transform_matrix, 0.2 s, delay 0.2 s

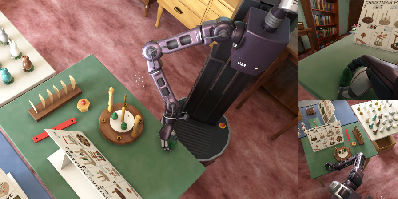R 439 -198 22, 23 53 -82, 91 -41 0, 41, tips 13 13 104, 20 66 105, 5 66 105, -8 34 55, -18 33 50. Base. Camera 990 -333 1284, -51 -3 -86, -28 95 14
matrix: 0.332 0.914 0.233 0.439 0.746 -0.406 0.528 -0.198 0.577 -0.002 -0.817 0.022; gripper: 0.041; thumb: 0.013 0.013 0.104; index: 0.020 0.066 0.105; middle: 0.005 0.066 0.105; ring: -0.008 0.034 0.055; little: -0.018 0.033 0.050
base: 0.000 0.000 0.000

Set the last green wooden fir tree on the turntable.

matrix: 0.333 0.914 0.233 0.439 0.747 -0.406 0.527 -0.198 0.576 -0.002 -0.818 0.022; gripper: 0.027; thumb: 0.013 0.020 0.104; index: 0.020 0.058 0.105; middle: 0.005 0.058 0.105; little: -0.017 0.033 0.050
